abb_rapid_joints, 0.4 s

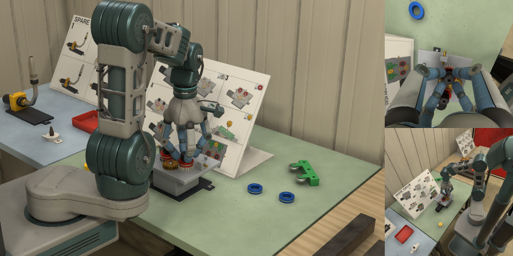R joints 62 -82 -1 125 0 56 -131, 410 -47 955, 0 0 -100, -87 49 0, 27, tips 0 -22 158, 23 0 157, 0 23 157, -24 0 157. Torso joints 574. Base. Camera -474 -1022 1631, 62 66 -42, 73 -68 -1
MoveAbsJ [61.6,-81.7,-0.7,125.2,0.0,55.7,-130.7], vmax, fine, tool0;
g_MoveTo 26.8;
Set_thumb [0.0,-22.4,157.6];
Set_index [23.3,0.0,157.0];
Set_middle [0.0,23.4,157.2];
Set_ring [-23.8,0.0,157.2];
Set_torso [574.4];
Set_base [0.0,0.0,0.0];

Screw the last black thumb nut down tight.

MoveAbsJ [61.0,-81.0,-1.0,125.5,0.0,55.6,-120.7], vmax, fine, tool0;
g_MoveTo 6.7;
Set_thumb [0.0,-21.3,157.3];
Set_index [18.3,0.0,157.0];
Set_middle [0.0,18.4,157.2];
Set_ring [-17.8,0.0,157.2];
Set_base [0.1,0.0,0.0];
